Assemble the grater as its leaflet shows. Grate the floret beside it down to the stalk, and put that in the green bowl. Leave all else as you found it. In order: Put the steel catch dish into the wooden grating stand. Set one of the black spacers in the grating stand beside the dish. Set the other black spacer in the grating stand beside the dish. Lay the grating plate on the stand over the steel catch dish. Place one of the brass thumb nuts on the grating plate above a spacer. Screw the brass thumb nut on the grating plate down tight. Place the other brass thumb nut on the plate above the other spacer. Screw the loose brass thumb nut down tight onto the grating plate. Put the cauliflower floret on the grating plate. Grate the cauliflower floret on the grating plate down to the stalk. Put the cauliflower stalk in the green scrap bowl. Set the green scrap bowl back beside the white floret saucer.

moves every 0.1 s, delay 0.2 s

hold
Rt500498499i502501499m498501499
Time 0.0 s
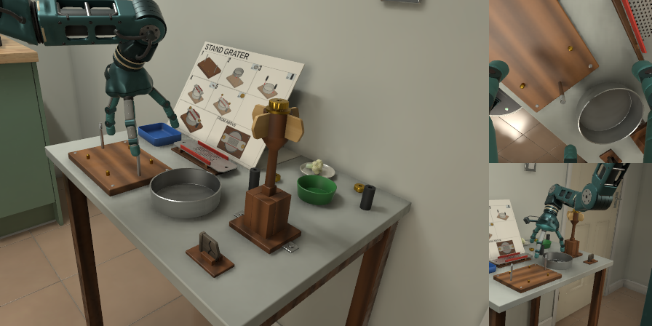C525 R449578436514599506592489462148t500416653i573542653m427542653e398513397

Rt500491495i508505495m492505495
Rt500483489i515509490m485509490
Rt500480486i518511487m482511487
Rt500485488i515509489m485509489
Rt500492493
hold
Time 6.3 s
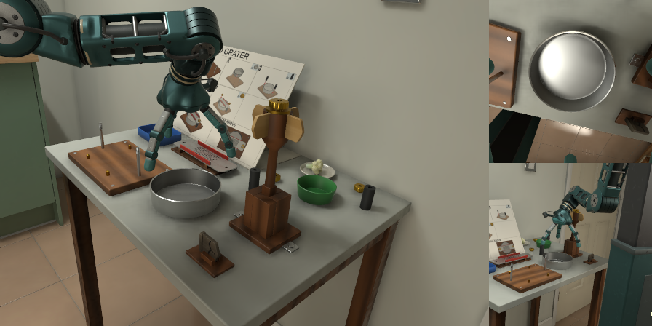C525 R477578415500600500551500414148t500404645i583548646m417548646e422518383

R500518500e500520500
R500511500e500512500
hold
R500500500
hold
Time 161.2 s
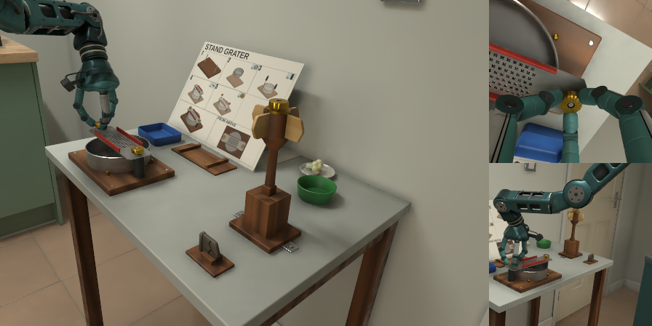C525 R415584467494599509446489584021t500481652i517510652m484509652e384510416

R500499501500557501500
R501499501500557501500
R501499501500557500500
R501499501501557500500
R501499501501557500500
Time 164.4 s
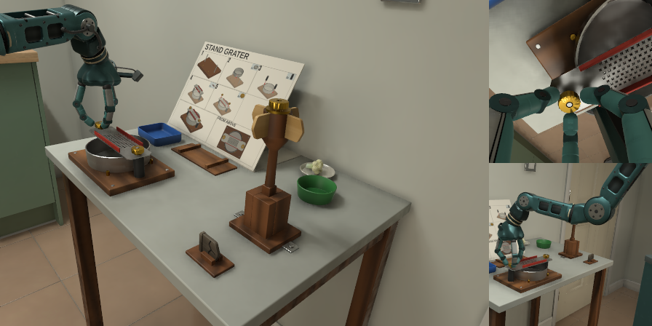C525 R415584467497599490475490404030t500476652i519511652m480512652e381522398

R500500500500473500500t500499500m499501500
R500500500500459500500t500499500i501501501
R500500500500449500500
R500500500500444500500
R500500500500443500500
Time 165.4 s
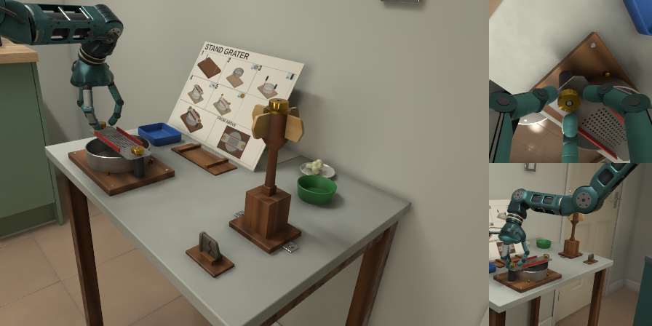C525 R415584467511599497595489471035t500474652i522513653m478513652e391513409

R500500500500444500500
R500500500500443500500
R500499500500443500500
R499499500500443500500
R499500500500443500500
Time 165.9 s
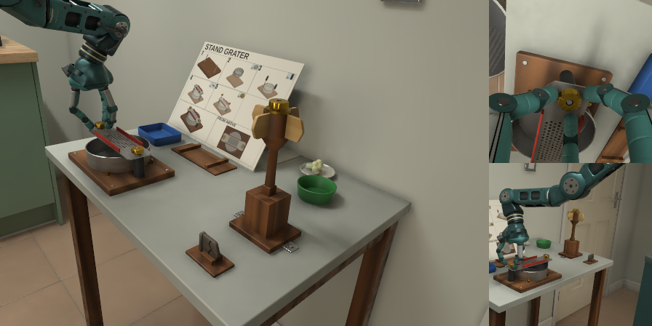C525 R415584467509599506582489557035t500474652i522513653m478513652e394505418

R500500500499443500500
R500500501500443500500
R500500501500444500500
R500500500500444499500
R500500500500443499500
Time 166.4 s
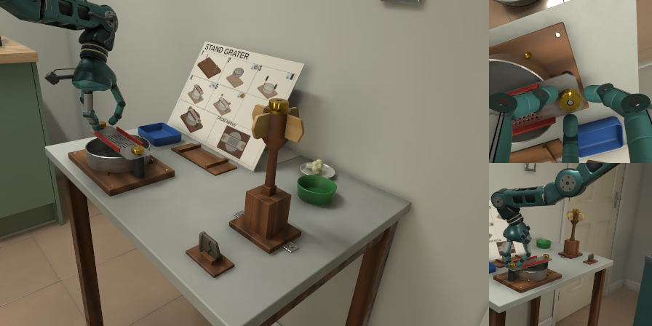C525 R415584467498599511487489598035t500474652i522513653m478513652e388504421

R500500499500443500500
R500500499500443500500
R500500500500446499500
R500500500500457499500
R500500500500470500500
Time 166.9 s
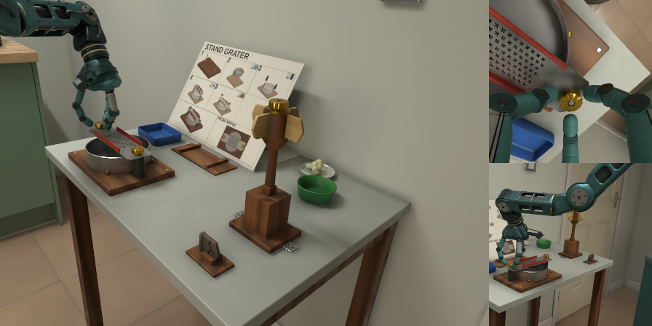C525 R415584467490599505410489543035t500474652i522513653m478513652e381514411

R500500499500485500500
Rt500502500i497498500m502499500
Rt500505500i495497500m504498500
R499500500500500500500
Rt500505500i495497500m504498500
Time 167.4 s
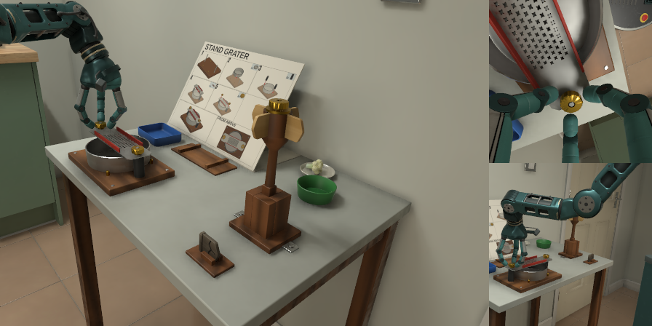C525 R415584467490599502402490517033t500476652i521512653m479512652e380517408

Rt500505500i495497500m504498500
Rt500505500i499499500m499500500
Rt500502499i496498498m503498499
Rt500506497i490494495m509495496
Rt500509495i485492492m515492493
Rt500510495
R500500500500502500500i486492492
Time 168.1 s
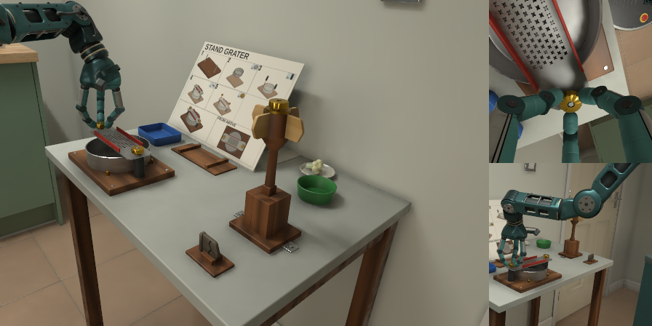C525 R415584467490599501402490517022t500482652i516509653m482510652e380517408

R500500500500513500500
R500500500500527500500m514492493
R500500500500542500500
R500500500500551500500
R500500501500556500500
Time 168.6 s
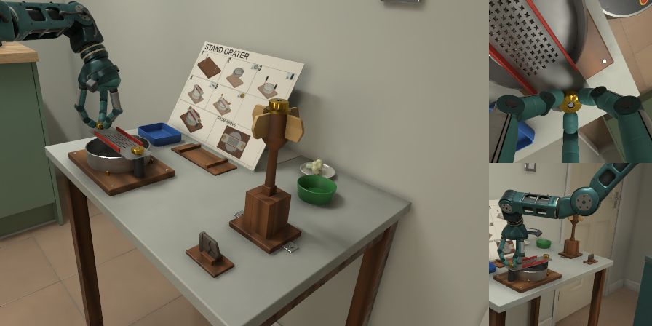C525 R415584467491599504409490541021t500482652i516509652m483510652e381515410

R500500501500557500500
R500499501500557500500
R500499501500557501500
R501500501500557501500
R501500501500557501500
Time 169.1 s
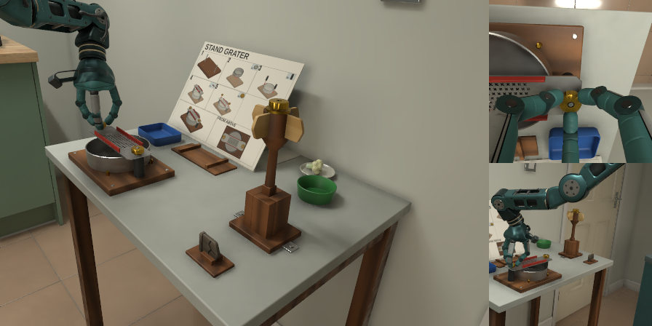C525 R414584467499599510483490598021t500482652i516509652m483510652e387506420

R501499501500557500500
R501499501501557500500
R502500501501557500500
R502500501501558500500
R502499501501558500500
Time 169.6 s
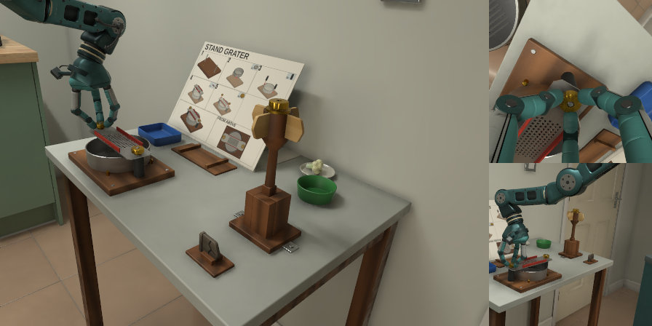C525 R414584467508599507573489568021t500482652i516509652m483510652e393502421

R502500500501557500500
R503500500501557500500
R503500500501558500500
R502499500501558500500
R502499499501558499500
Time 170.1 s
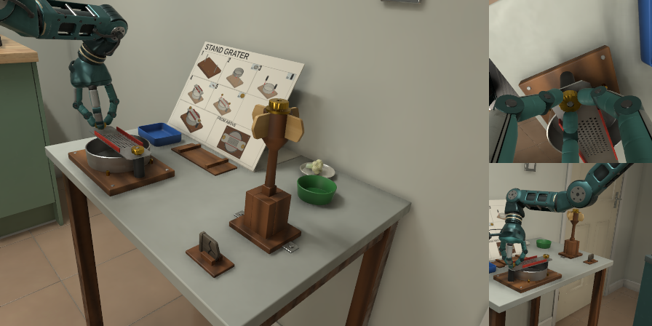C525 R414584467510599495593489466021t500481652i516509652m483510652e391513409

R502500499501557499500
R502500499501557499500
R502500499501557499500
R502499499501555499500
R502499499501544499500
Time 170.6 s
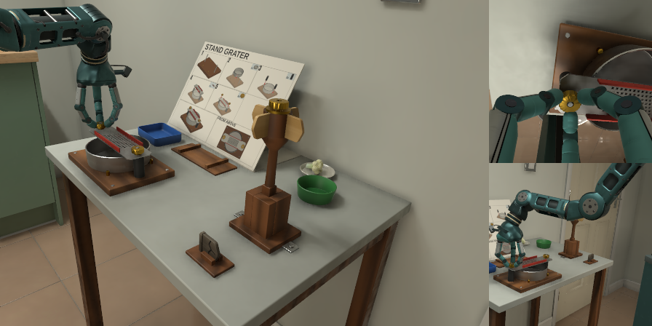C525 R414584467503599489531489406021t500481652i516509652m483510652e385519401

R501500499501531499500i487493494
R501499499500516499500
hold
R501499499500501499500
hold
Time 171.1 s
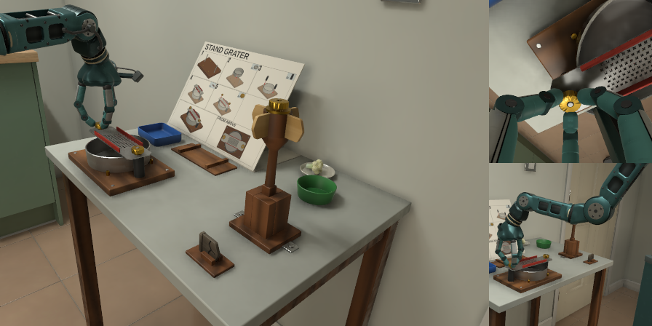C525 R415584467497599490475489404021t500481652i516509652m483510652e381521398

hold
Rt500507497i490495495m510494495
Rt500503499i497498499m504498499
Rt500499500i501500500m499500500
Rt500499500i501501500
R500500499t500498500i502501500m499501500
Rt500498500i502501500m498501500
Rt500495500i505503500m496502500
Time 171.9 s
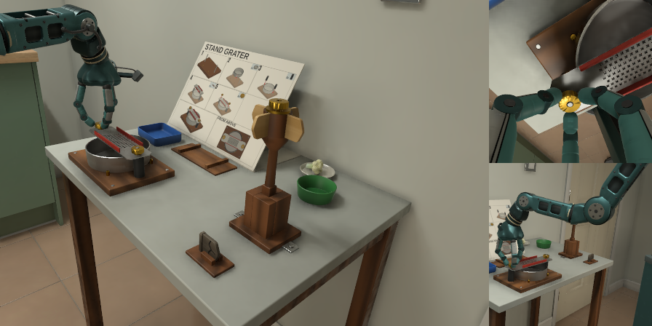C525 R415584467497599490475490404026t500479652i517510653m481511653e381521398

hold
Rm498501500
hold
R500500500500497500500
R500500500500486500500
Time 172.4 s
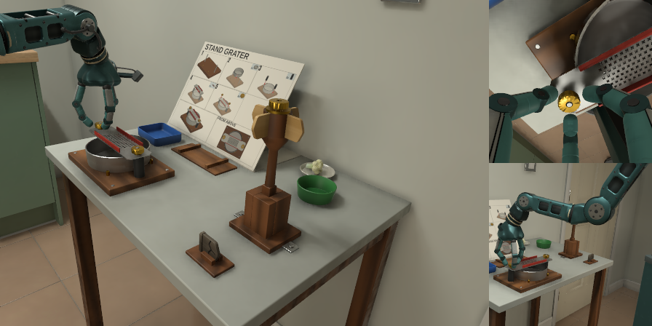C525 R415584467497599490475490404035t500474652i522513653m477513653e381522398

R500500500500473500500
R500500500500459500500
R500500500500449500500
R500499500500444500500
R500499500500443500500
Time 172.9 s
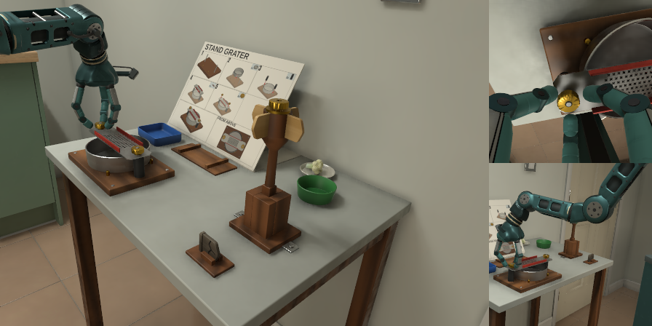C525 R415584467502599489517489402035t500474652i522513653m477513653e383521399

R500499501500443501500
R501500500500443501500
R501500500500444500500
R500500500500444500500
R500500500500443500500
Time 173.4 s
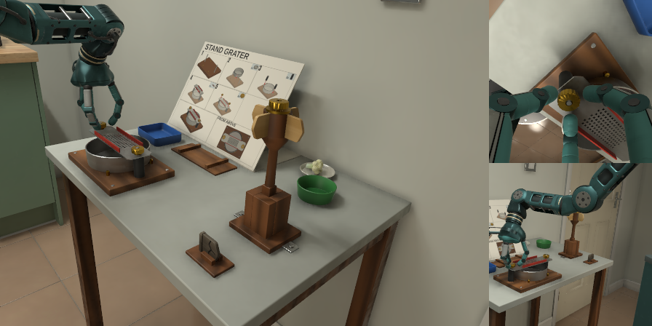C525 R415584467510599497595489471035t500474652i522513653m477513653e391513409

R500499500500443500500
R500499500500444500500
R500499500500444500500
R500500500499443500500
R499500500499443500500
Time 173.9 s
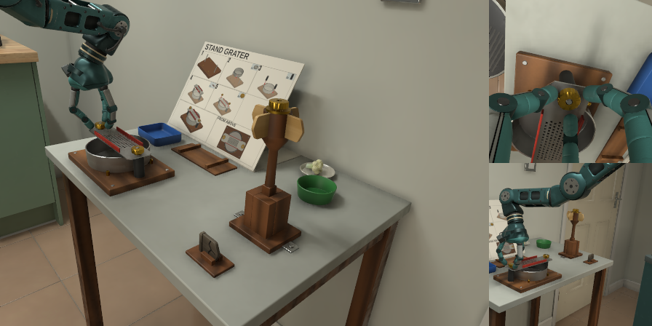C525 R415584467508599507576489564035t500474652i522513653m477513653e393504419

R499500500500443500500
R500500500500443500500
R500500500500443500500
R500500500500443500500
R500500500500443500500
